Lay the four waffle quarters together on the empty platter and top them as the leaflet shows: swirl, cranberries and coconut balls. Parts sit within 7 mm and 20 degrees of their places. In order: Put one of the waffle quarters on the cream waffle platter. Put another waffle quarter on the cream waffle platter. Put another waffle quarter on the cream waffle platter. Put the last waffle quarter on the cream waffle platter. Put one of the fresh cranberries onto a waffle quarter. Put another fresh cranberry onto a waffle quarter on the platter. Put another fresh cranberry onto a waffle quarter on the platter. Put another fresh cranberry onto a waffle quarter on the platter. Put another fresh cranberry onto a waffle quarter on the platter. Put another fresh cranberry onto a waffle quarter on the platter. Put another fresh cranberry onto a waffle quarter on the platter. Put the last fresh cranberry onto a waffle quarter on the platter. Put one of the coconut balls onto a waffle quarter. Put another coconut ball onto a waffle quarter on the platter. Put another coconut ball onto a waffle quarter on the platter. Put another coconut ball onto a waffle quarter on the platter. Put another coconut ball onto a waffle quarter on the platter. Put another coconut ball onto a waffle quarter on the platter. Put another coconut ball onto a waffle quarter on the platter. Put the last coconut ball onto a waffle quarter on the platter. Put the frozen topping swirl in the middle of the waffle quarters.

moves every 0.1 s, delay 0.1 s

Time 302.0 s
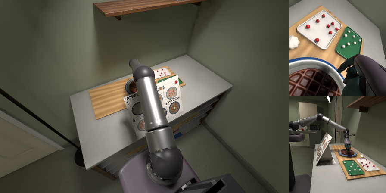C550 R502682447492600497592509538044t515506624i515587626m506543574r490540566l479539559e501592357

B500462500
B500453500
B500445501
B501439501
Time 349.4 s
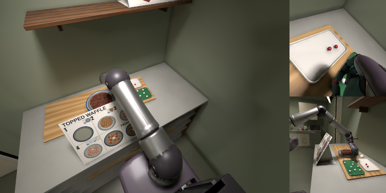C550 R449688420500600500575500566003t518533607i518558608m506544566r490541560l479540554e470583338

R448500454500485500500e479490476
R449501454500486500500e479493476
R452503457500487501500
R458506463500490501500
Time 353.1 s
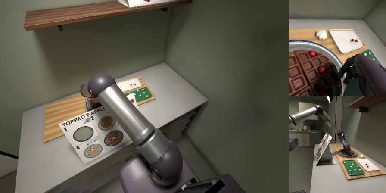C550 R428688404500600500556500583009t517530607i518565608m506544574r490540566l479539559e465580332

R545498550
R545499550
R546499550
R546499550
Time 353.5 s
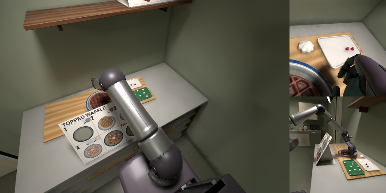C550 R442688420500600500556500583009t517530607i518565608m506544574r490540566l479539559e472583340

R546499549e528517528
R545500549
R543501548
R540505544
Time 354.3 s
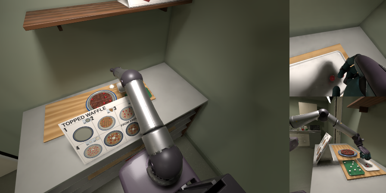C550 R468691449500600500556500583009t517530607i518565608m506544574r490540566l479539559e487598354

R506523506
R503521502
R501514499
hold
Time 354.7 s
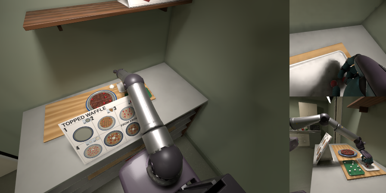C550 R470699452500600500556500583009t517530607i518565608m506544574r490540566l479539559e487605355

hold
R501500499
hold
hold
Rt500505500i500494500
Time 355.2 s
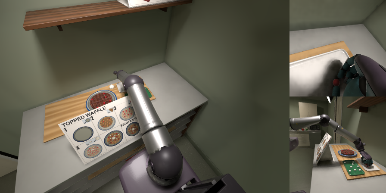C550 R470700452500600500556500583009t517530607i518565608m506544574r490540566l479539559e487605355

hold
hold
Rt501501500i501497500
Rt501499499i501497498r500500499
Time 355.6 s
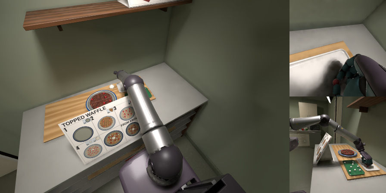C550 R470700452500600500556500583003t517534607i518560609m507544574r490540566l479539559e487605355

Rt501500498i501496497m500500497r500500497l501500498
R500497499t500502498i500496498l501500497
R500492499t500503498m500500497r500500497
R499484498t500503499m500500497r500500497l500500497
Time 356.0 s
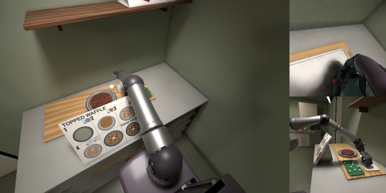C550 R470699452500600500556500583003t518533606i518558608m507544571r490540563l479539557e487605355

R496475496500499500500m500500497r500500497
R489472491500498500500m500500497l500501498
R480473486500497500500m500500497r500501498
R469479479500496500500
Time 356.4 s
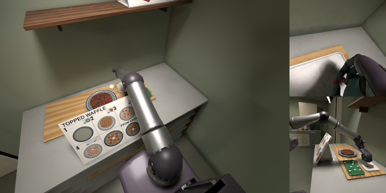C550 R466692450500600500555500584003t518533606i518558608m507544567r490540560l479540555e486597353

R459485472500495500500e484482488
R451491467500494500500r500501499l500501499
R446495463500494500500
R443498461499493500500
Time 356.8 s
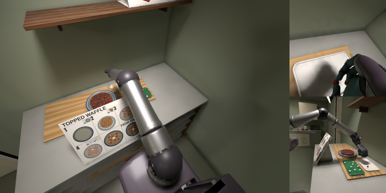C550 R451688440500600500549500587003t518533606i518558608m507544566r490541559l478541554e480591348

R441499460499493500500
R441499460499493500500
R441499461500493500500
R442499461500493500500
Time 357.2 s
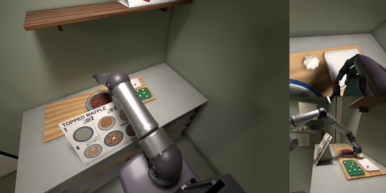C550 R432688427500600500542500591003t518533606i518558608m507544566r490542559l478541553e470590341

R442500461500493500500e475506481
R445502462500493501500e477509485
R449504465500494501500
R459508472500495500500
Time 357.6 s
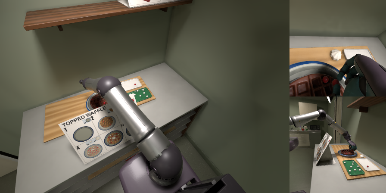C550 R413688415500600500535500594003t518533606i518558608m507544566r490542559l478541553e462592336

R470513479
R482515487
R492515493
R497511497
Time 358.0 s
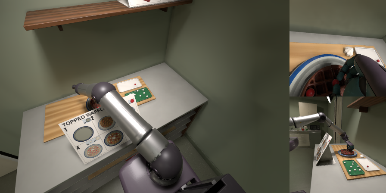C550 R405693410501600500533500595003t518533606i518558608m507544566r490542559l478541553e458597333

hold
hold
hold
hold
Rt499501499i500498499
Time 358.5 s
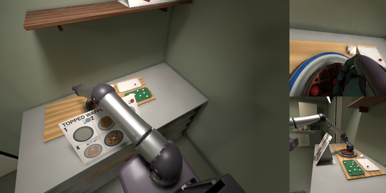C550 R404695410500600500533500595003t518533606i518558608m507544566r490542559l478541553e457598333

R502499500t500499500i500499500
Rt500497501i500502500
Rt500495501i499505500
Rt500496500i499506500
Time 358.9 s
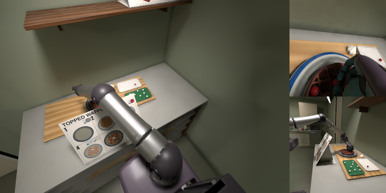C550 R404695410500600500533500595006t518531607i518560608m507544566r490542559l478541553e457598333

Rt500499499m500500504r500499503l500500502
Rm500500506r500498503l500500503
Rm500500506r500498504
R501496499m500500504r500499503
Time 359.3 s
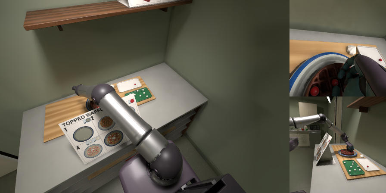C550 R404695410500600500533500595010t518529606i517564608m507544571r490540562l478541556e457598333

R501491499m500500503l500500502
R505486502r500500502
R512482506
R524483513r500501502l501498502
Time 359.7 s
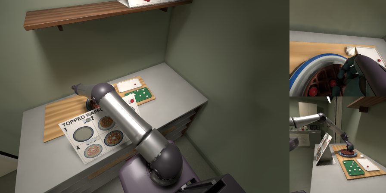C550 R405691410500600500532500595010t518530606i517564608m507544574r490539565l478541558e458595333

R538486521
R549490528l500499501
R555494532
R558497533e530488519
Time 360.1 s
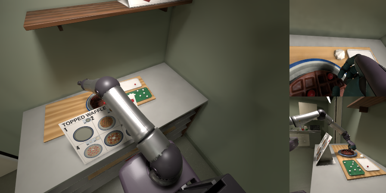C550 R419688418500600500532500595010t518530606i517564608m507544574r490540566l478539559e465589337

R559499533e531491520
R559499533e532493520
R559499534l501500500
R559499534
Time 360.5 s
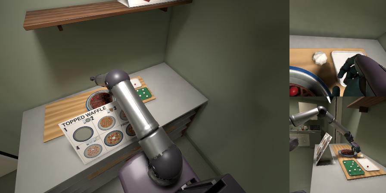C550 R438688429500600500532500595010t518530606i517564608m507544574r490540566l478539559e475586343

R559500534
R559499533
R559499533
R557500532
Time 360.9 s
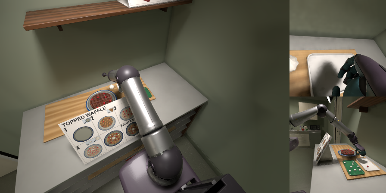C550 R457688441500600499533500595010t518530606i517564608m507544574r490540566l479539559e485586349

R555503531e534511518
R549507528
R542512524
R531517517
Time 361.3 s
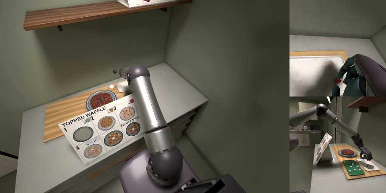C550 R473690450500600499532501595010t518530606i517564608m507544574r490540566l479539559e495590354

R521521511
R511523505
R506522502
R502518500
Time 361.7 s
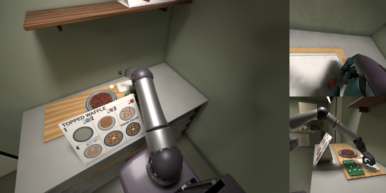C550 R479697453500600499533501595010t518530606i517564608m507544574r490540566l479539559e497596357

hold
R500504499
hold
hold
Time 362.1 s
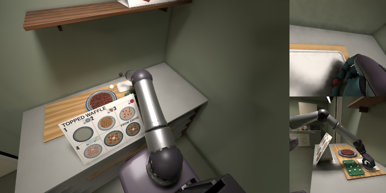C550 R479700453500600500533500595010t518530606i517564608m507544574r490540566l479539559e497598357

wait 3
R500499499
hold
hold
Rt500505500i501494499
hold
Ri501495500
Ri501495500
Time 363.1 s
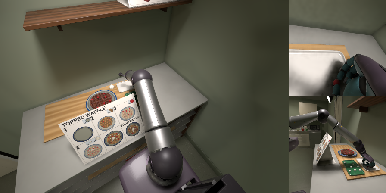C550 R479700454500600500533500595003t518533606i518560608m507544574r490540566l479539559e497598357

Rt500499499i500499499
Rt500500498i500498498m500500497r500500497l500500498
R500498498
R500493499t500503499i500497499m500500497l500500497
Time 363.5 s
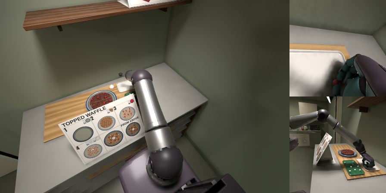C550 R479700453500600500533500595004t518533605i518558607m507544572r491540564l479539558e497598357

R499484498i500498500m500500497r500500497
R496476496t500502500m500500497l500500498
R491472491500502500500l500501498
R483473485500503500500r499501499
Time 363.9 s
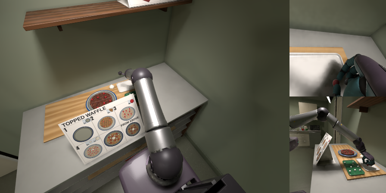C550 R477694452500600500533500594003t518533606i518558608m507544569r491540561l479540555e496593355

R474479477500505500500e483480487
R465485470500507500500e475483485
R458491464500509500500e469487483
R453495460500511500500
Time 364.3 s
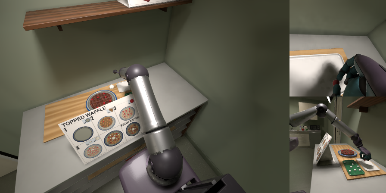C550 R467688444500600500540500592003t518533606i518558608m507544568r490541561l478540555e489586351

R450497458500511500500
R448499457500511500500
R448499457500511500500
R448499457500511500500
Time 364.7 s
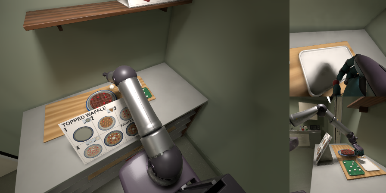C550 R450688431500600500551500586003t518533606i518558608m507544568r490541561l478540555e477584343

R449499457500512500500e468507481
R449499457499512500500e470510482
R449499457499511500500e471513483
R449500456499511500500e469517482
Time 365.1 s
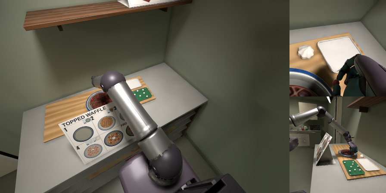C550 R433688417500600500562500578003t518533606i518558608m507544568r490541561l478540555e466587337

R448500456500511500500e471519481
R449500457500511500500
R452502459500510500500
R457505463500508500500
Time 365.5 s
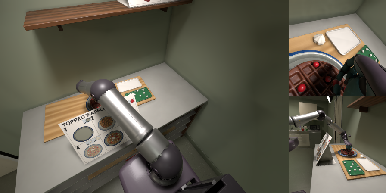C550 R416688403500600500571500570003t518533606i518558608m507544568r490541561l478540555e457593331

R465508470500506500500
R475512478
R485514487
R493515493
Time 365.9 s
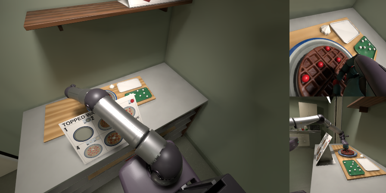C550 R405692395500600500575500566003t518533606i518558608m507544568r490541561l478540555e451601327

R499511497
R501507499
hold
hold
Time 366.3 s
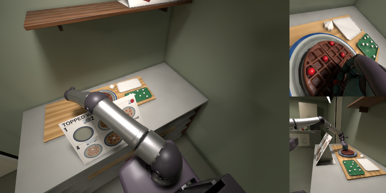C550 R405695394500600500575500566003t518533606i518558608m507544568r490541561l478540555e450604327

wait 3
R502499500
hold
hold
R502498500t500501500i500499500
Rt500499500i500499500
Rt500497501i500502500
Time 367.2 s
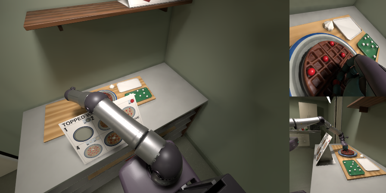C550 R405695394500600500575500566003t517533606i518558608m507544568r490541561l478540555e450603327

Rt500496501i499505500
Rt500498500i499506500m500500502r500500501l500500501
Rm500500504r500500502l500499502
Rt500500499r500499503l501498503
